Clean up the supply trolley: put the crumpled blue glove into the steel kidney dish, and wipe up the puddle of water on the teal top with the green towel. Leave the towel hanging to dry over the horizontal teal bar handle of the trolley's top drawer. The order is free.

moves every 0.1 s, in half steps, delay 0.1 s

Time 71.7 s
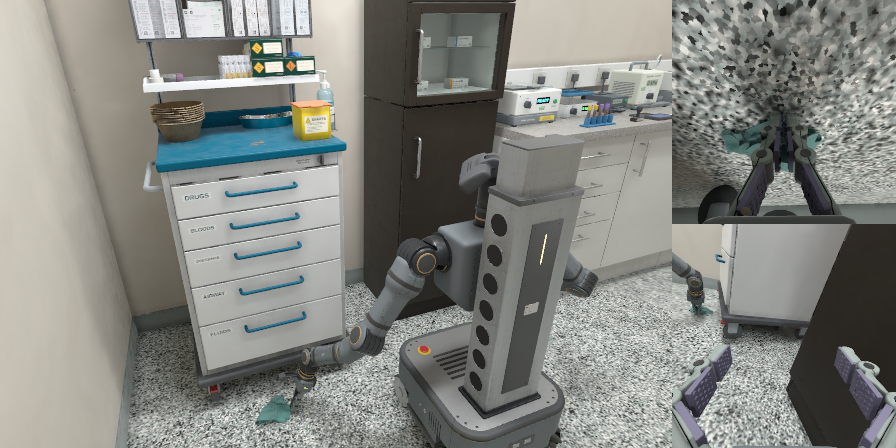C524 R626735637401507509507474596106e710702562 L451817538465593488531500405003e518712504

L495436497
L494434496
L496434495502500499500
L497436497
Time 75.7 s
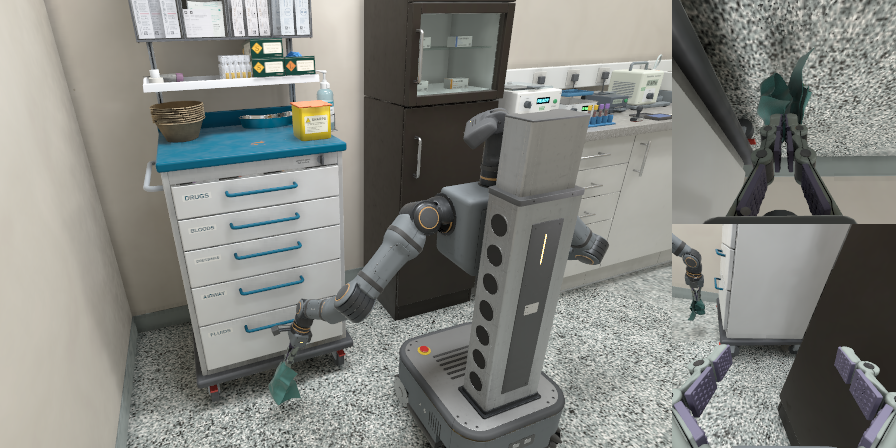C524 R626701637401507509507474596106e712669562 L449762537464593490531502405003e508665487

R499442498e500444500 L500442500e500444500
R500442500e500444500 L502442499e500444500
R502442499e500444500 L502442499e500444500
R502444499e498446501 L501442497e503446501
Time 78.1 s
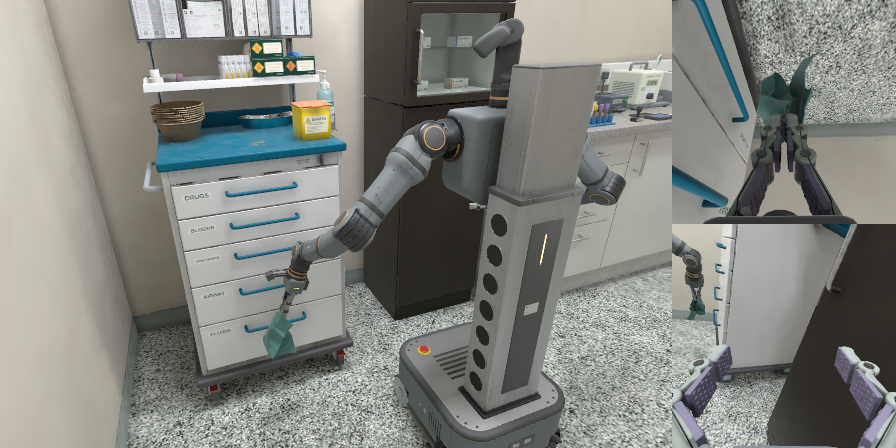C524 R626648637401507509507474596106e712614562 L449709537464593490531502405003e508610487

R499452498e491454497 L502454499e508454506
R499462498e491462497 L502460499e506462504
R500470500e496472499 L502470499e505472503
R502480499e498480501 L499478498e501482502
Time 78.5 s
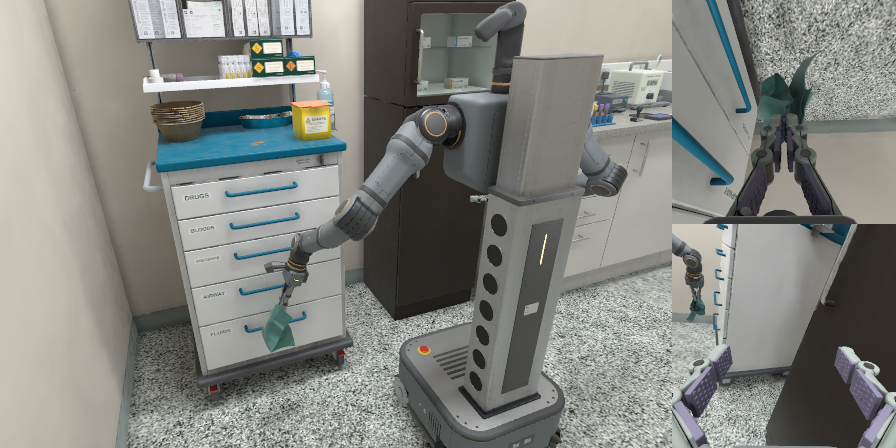C524 R626640637401507509507474596106e711606562 L449701537464593490531502405003e509603487

hold
hold
hold
hold
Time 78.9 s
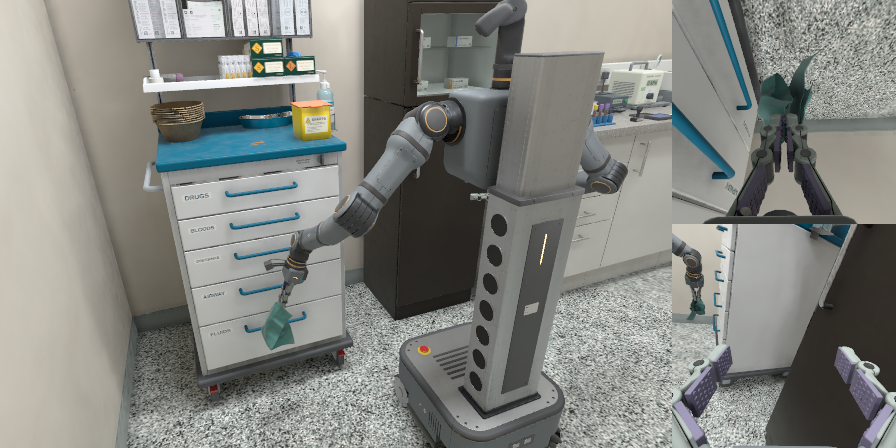C524 R626638637401507509507474596106e710604562 L449699537464593490531502405003e509601488

hold
hold
hold
hold
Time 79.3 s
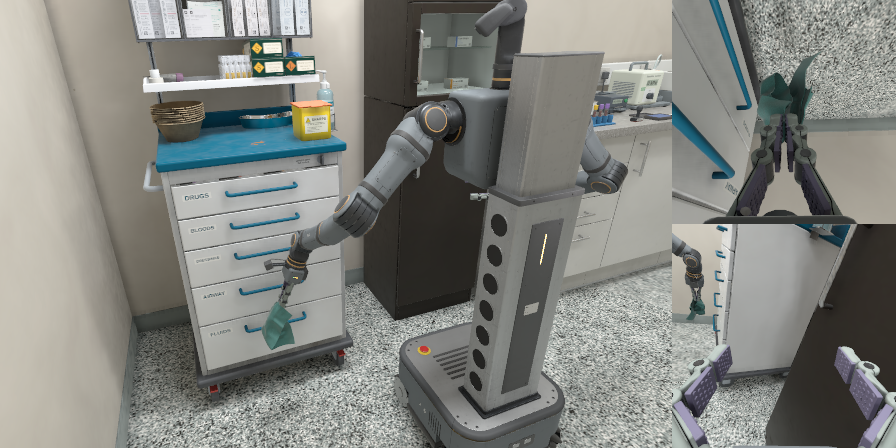C524 R626638637401507509507474596106e710604562 L449699537464593490531502405003e509600488

hold
hold
hold
hold
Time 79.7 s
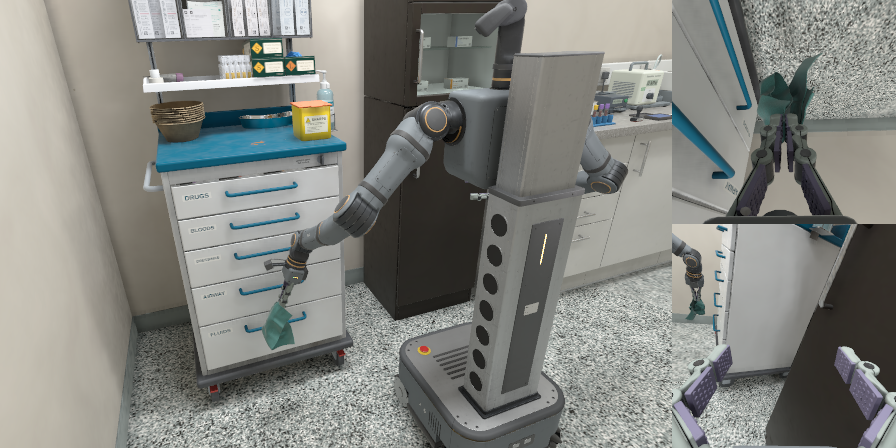C524 R626638637401507509507474596106e710604562 L449699537464593490531502405003e509600488

hold
hold
R502494499 L502494499
R502488499e500492500 L502488499e500492500
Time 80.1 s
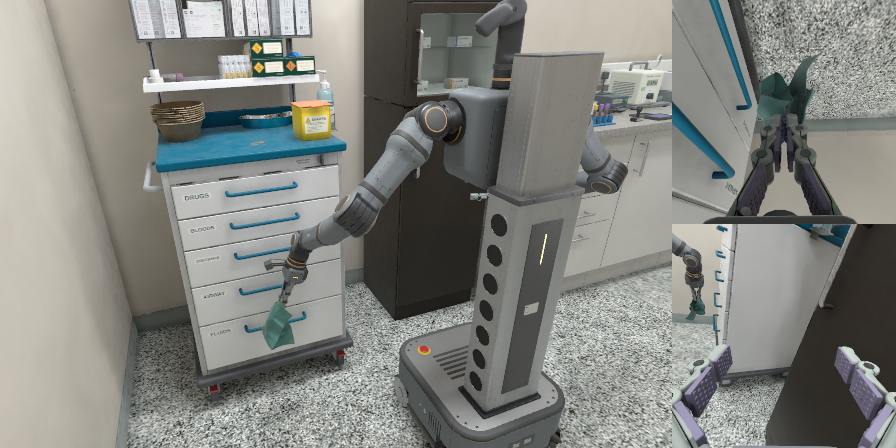C524 R626638637401507509507474596106e710604562 L449699537464593490531502405003e509600487

R502480499e500482500 L502480499e500484500
R501472497e498474501 L500472500e501474502
R499464498e498466501 L500464500e501466502
R499454498e498456501 L500454500e500456500
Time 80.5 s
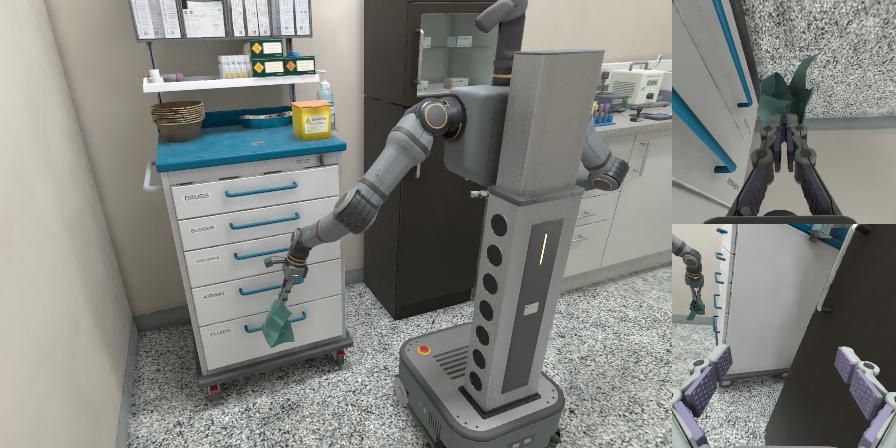C524 R626635637401507509507474596106e711602562 L449696537464593490531502405003e509598487

R502446499e500448500 L500444500e499448498
R502436499e505440503 L502436499e497440497
R502432499e507436502 L502432499e494434496
R501434497e505436503 L501434497e494436496
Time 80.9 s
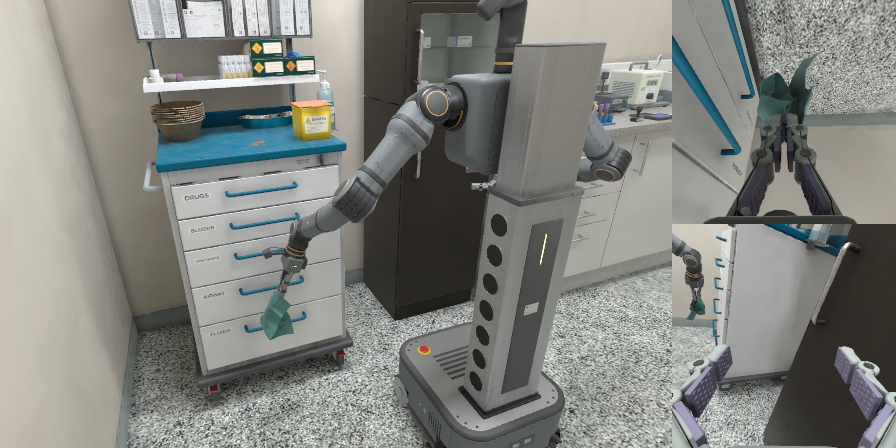C524 R626626637401507509507474596106e711594562 L449687537464593490531502405003e509590487

R501436497e504440501 L502436499e497438497
R501440497e502442499 L502440499e497442499
R502440499e500444500 L500440500e500444500
R502442499e498444501 L499440498e500444500
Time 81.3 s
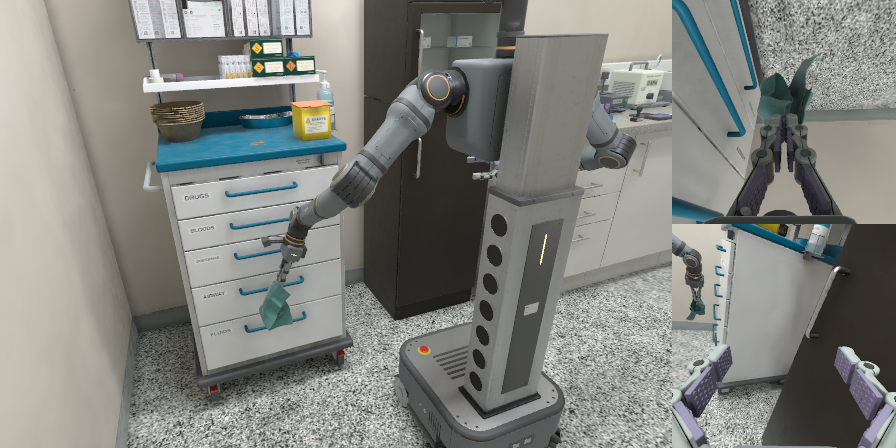C524 R626616637401507509507474596106e712584562 L449677537464593490531502405003e508580487

R502440499e498444501 L499440498e500442500
R501440497e500442500 L501438497e500442500
R501442497e497444499 L502442499e503444501
R501440497e498442501 L502440499e500442500
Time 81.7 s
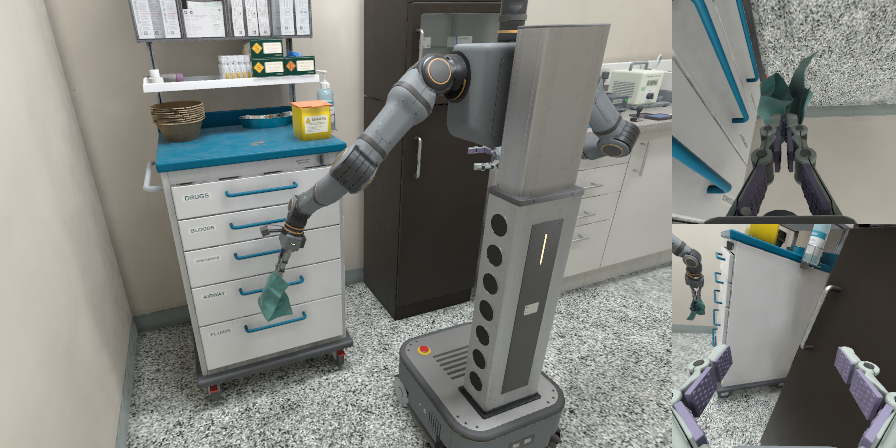C524 R626608637401507509507474596106e712575562 L449669537464593490531502405003e508571487

R502442499e497446499 L502442499e503446501
R502440499e500442500 L502440499e500442500
R502442499e498444501 L502440499e500444500
R501440497e500442500 L500438500e499442498
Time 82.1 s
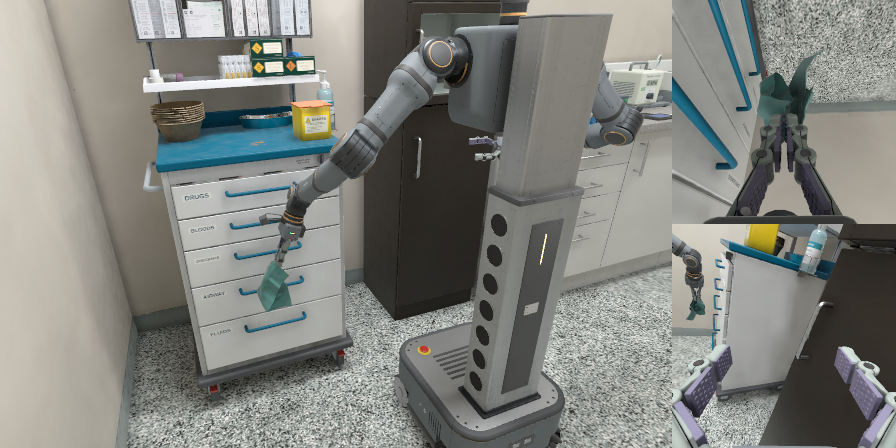C524 R626598637401507509507474596106e712565562 L449659537464593490531502405003e508562487

R501440497e500444500 L499440498e500442500
R501442497e498444501 L499442498e500444500
R502444499e498446501 L501444497e503446501
R502442499e500444500 L502440499e500444500
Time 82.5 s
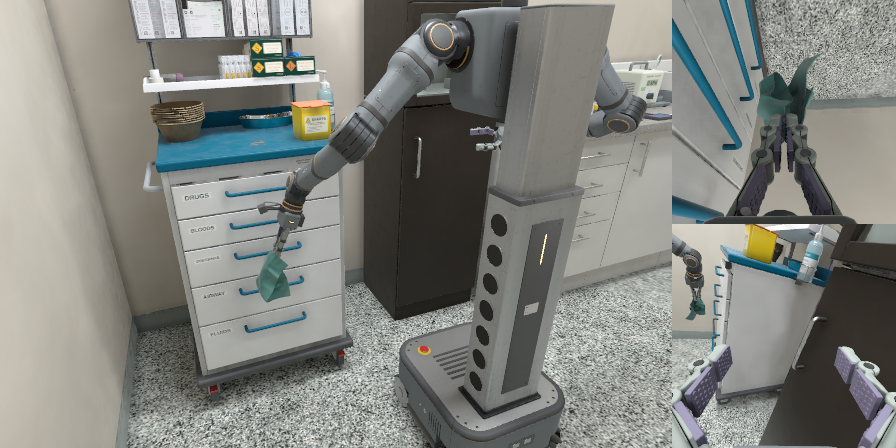C524 R626589637401507509507474596106e712556562 L449650537464593490531502405003e508552487

R502442499e498444501 L502440499e500444500
R501440497e500442500 L502438499e500442500
R501438497e500442500 L501438497e500442500
R501438497e500440500 L501438497e500440500
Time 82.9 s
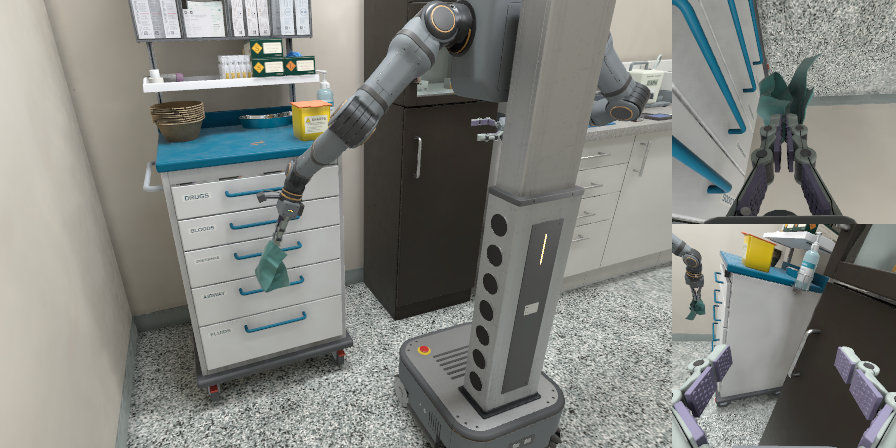C524 R626580637401507509507474596106e712547562 L449640537464593490531502405003e508543487

R501438497e500440500 L501438497e500440500
R502440499e500442500 L500438500e500442500
R502440499e500444500 L500440500e500444500
R502442499e498446501 L500442500e501446502
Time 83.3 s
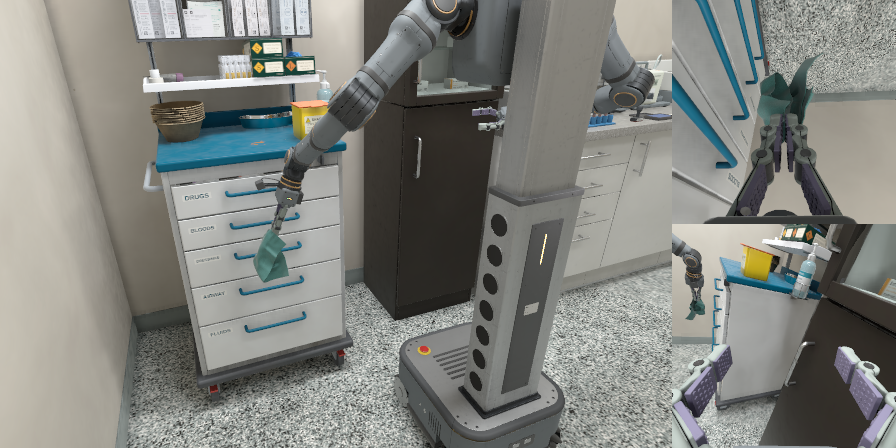C524 R626570637401507509507474596106e712537562 L449631537464593490531502405003e508534486

R502440499e500444500 L502442499e500444500
R501444497e497446499 L502444499e503446501
R501442497e500444500 L502440499e500444500
R501444497e497446499 L501442497e500446500
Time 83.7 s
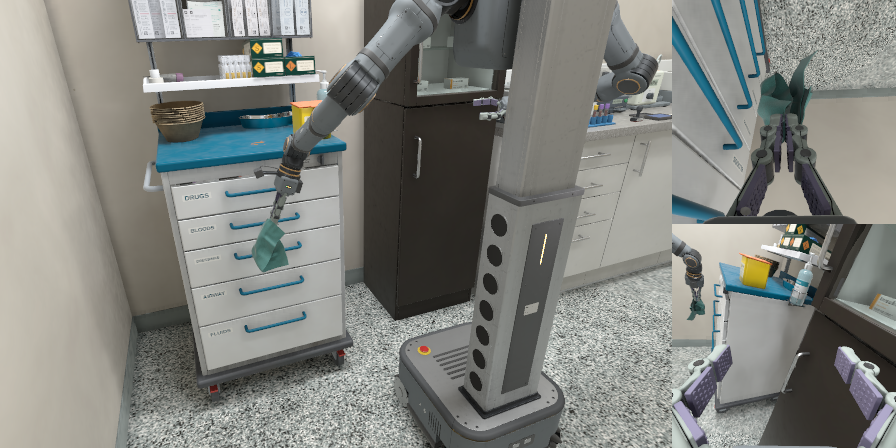C524 R626562637401507509507474596106e712528562 L449623537464593490531502405003e508525487

R501442497e500444500 L501440497e500444500
R502442499e498446501 L501442497e503446501
R502444499e496446499 L502444499e503446503
R502448499e493450498 L502448499e506452504
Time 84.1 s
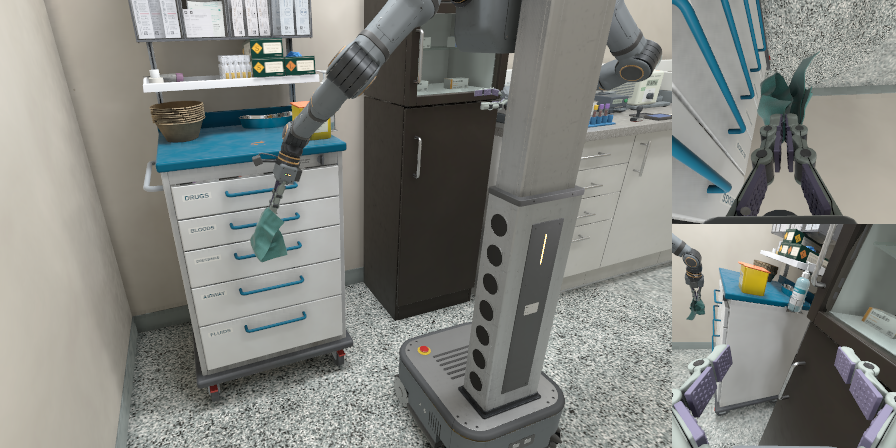C524 R626552637401507509507474596106e712520562 L449613537464593490531502405003e508516487

R501456497e491456497 L502456499e508458506
R501464497e493464498 L502464499e506466504
R501474497e496474499 L501474497e503476503
R502482499 L499482498
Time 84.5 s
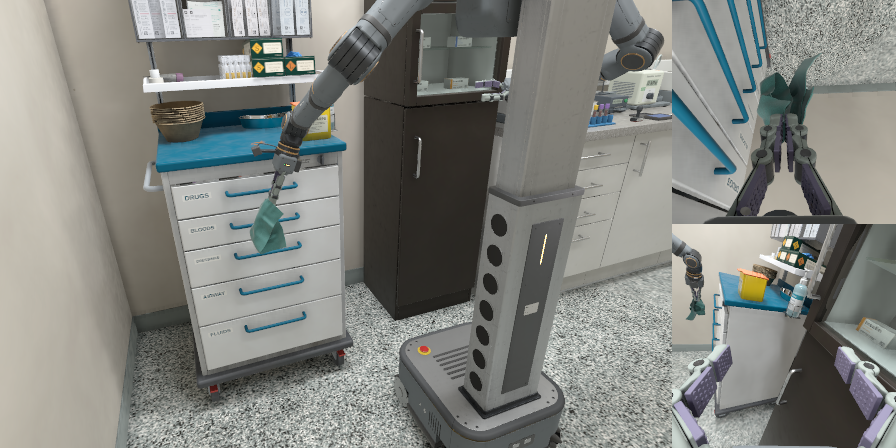C524 R626546637401507509507474596106e711512562 L449607537464593490531502405003e509509487

hold
hold
hold
L502496499
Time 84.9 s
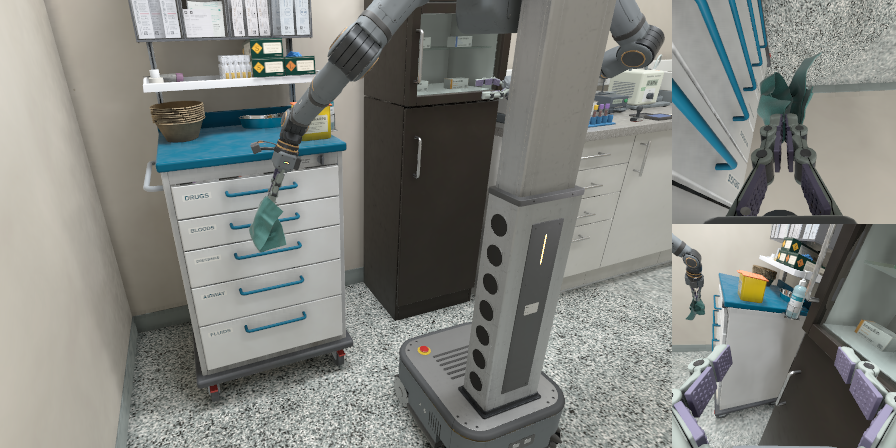C524 R626544637401507509507474596106e710510562 L449605537464593490531502405003e509507488

hold
hold
hold
hold
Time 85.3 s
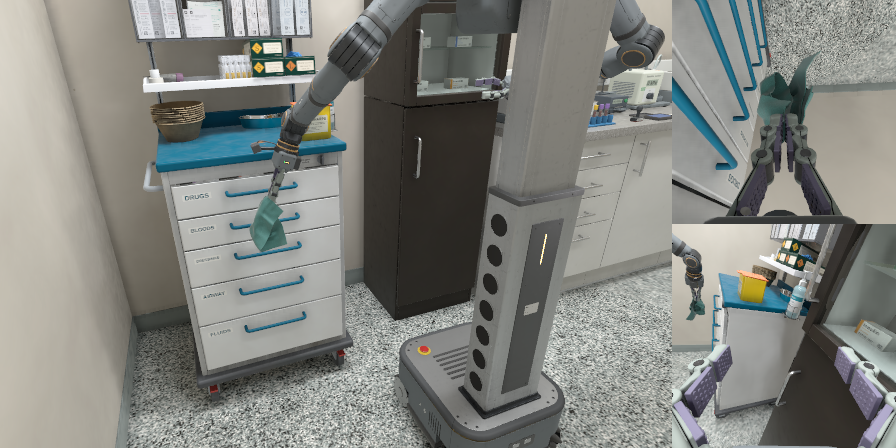C524 R626544637401507509507474596106e711510562 L449605537464593490531502405003e509507487

hold
hold
hold
hold
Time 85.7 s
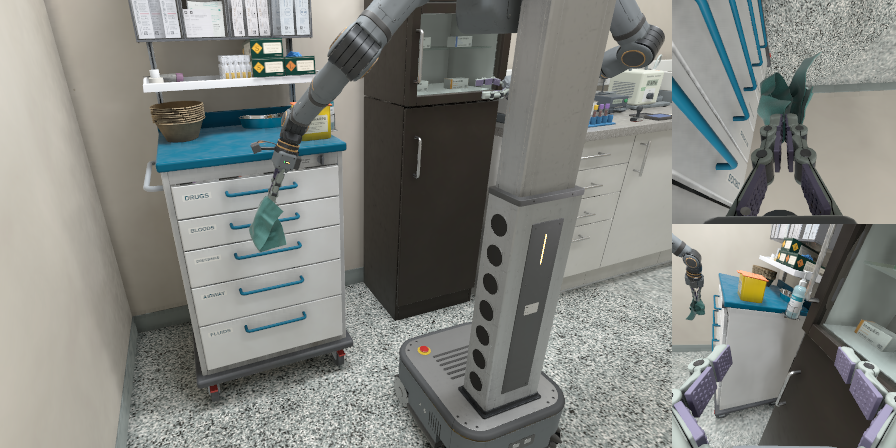C524 R626544637401507509507474596106e711510562 L449605537464593490531502405003e509507487

hold
hold
hold
hold
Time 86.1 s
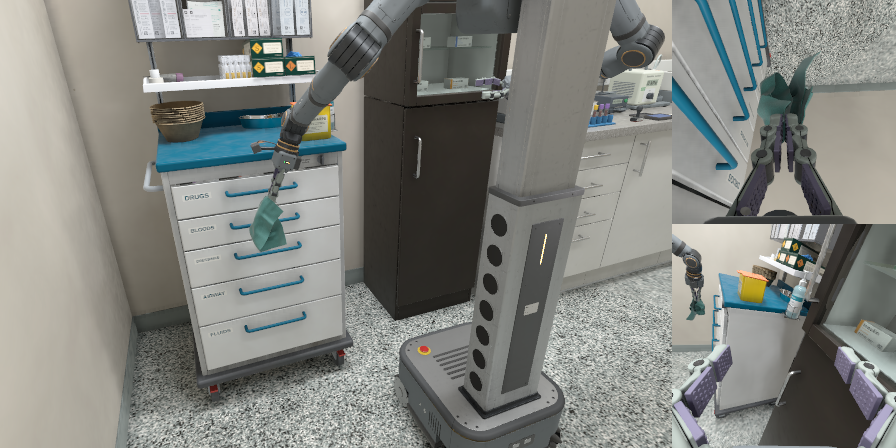C524 R626544637401507509507474596106e711510562 L449605537464593490531502405003e509507487

hold
hold
hold
L498478501499500498500
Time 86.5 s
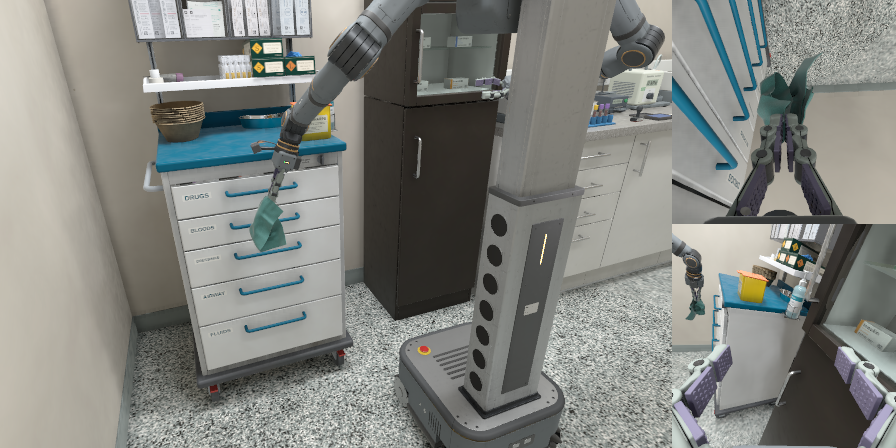C524 R626544637401507509507474596106e711510562 L449605537464593490531502405003e509507487

L496454506498500494500
L493424511496500489500
L492404513495500485500
L488390516494498483500
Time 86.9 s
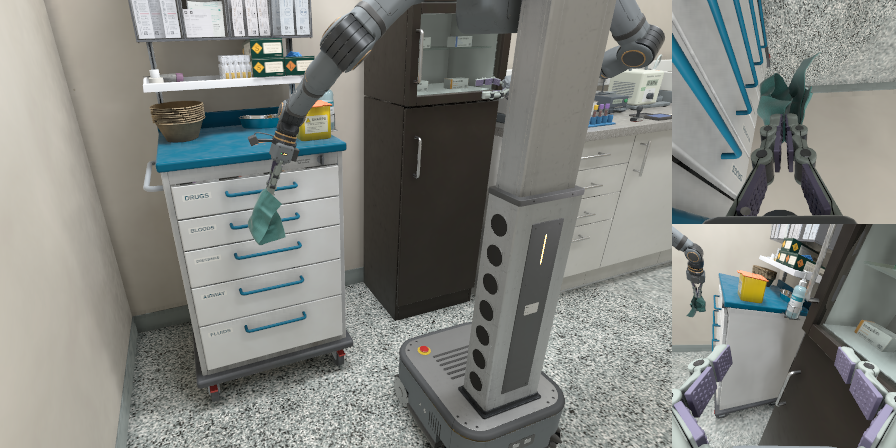C524 R626544637401507509507474596106e711510562 L448598538467594490531500405003e505502486

L488384521493498484500
L490380526491498484500
L489380531489498487500
L490382535487498487500
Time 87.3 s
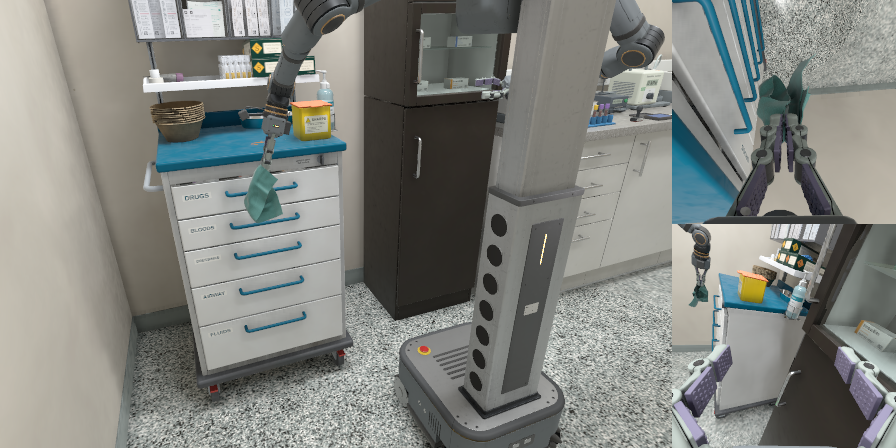C524 R626544637401507509507474596106e711510562 L446580541475596486532494405003e493484488

L490382539486496490500
L489384544485496492500
L485386545485498494500
L482398554493500498500
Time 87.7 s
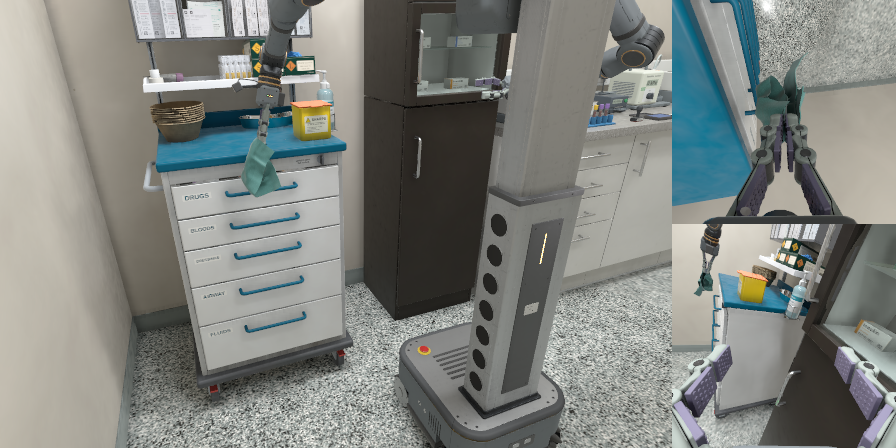C524 R626544637401507509507474596106e711510562 L443562548480596478533486407003e486470495

L479412566504500501500
L473440580517502507500
L469464592529504512500
L466486602537506515500
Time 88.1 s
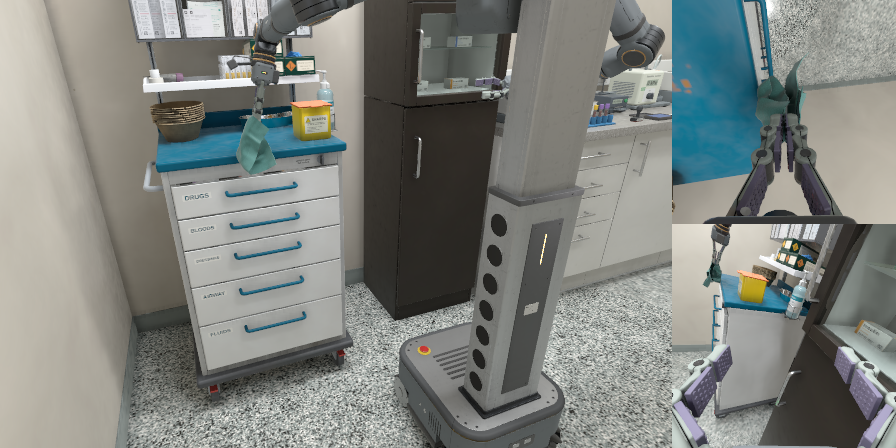C524 R626544637401507509507474596106e711510562 L440550557480596480532487406003e488480498

L464498602541506516500
L466510597538506515500
L468520590532504513500
L473532578525504511500
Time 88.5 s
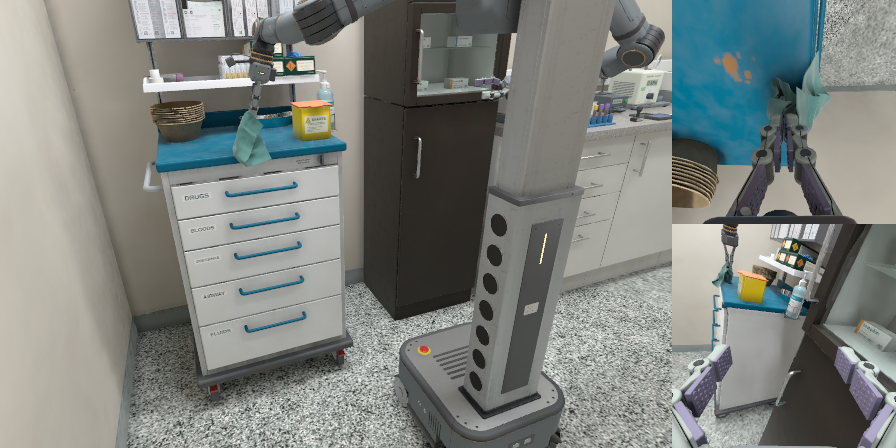C524 R626544637401507509507474596106e711510562 L434549575473596501530509405003e490489503

L477538571517502507500
L481542563511502507500
L483544558508502506500
L483546556508502506500
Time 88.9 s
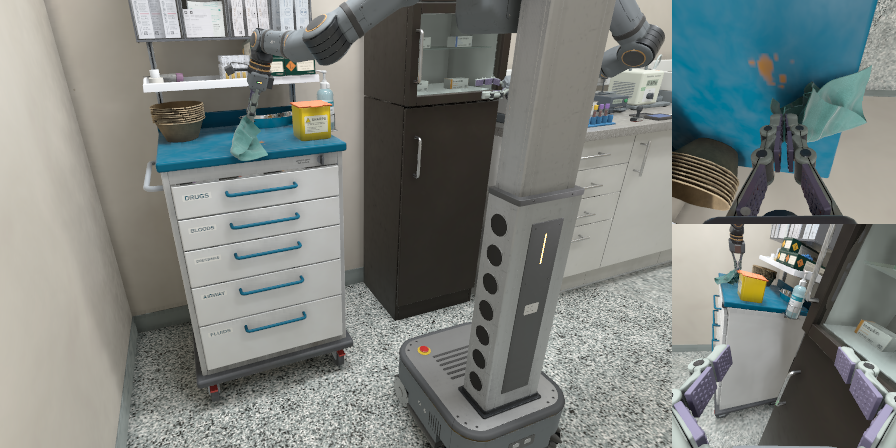C524 R626544637401507509507474596106e711510562 L429555586469595510528519406003e494500513

L484546554
L484546554508500504500
L484544554508500504500
L486542553508502504500
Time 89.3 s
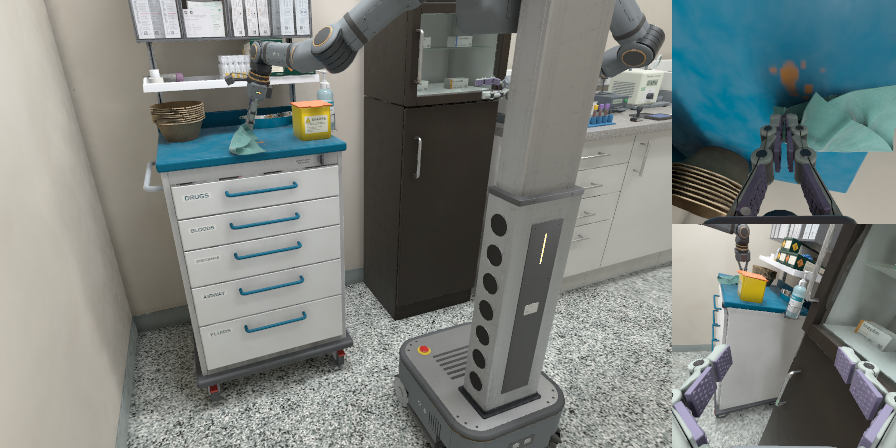C524 R626544637401507509507474596106e711510562 L426563594468594514527523407003e498505524

L488538546
L493526532
L499514517
hold
